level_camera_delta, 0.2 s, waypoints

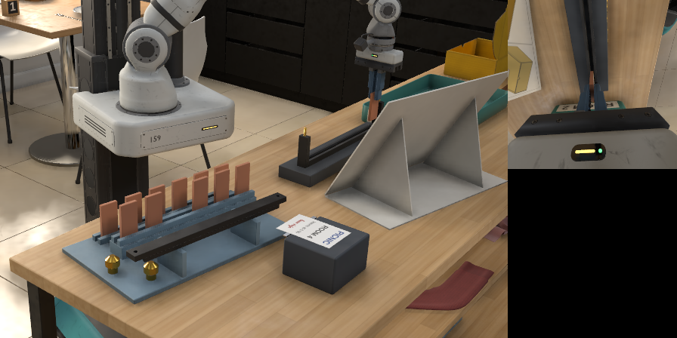R 336 599 1875, 0 100 -1, -79 0 62, 6. Base. Camera 732, 2 40 92, 100 -4 0

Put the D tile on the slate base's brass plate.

R501518501500500501494 B500500500
